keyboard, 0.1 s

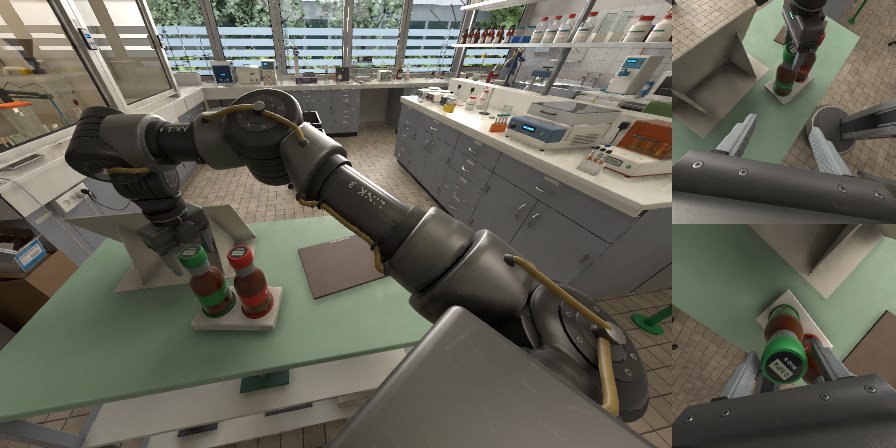R -333 391 361, 0 100 0, 47 0 88, 71. L -529 272 223, 52 77 36, 56 0 -83, 74. Head -39 38. Camera 615, 0 62 78, 100 0 0

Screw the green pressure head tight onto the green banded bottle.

-
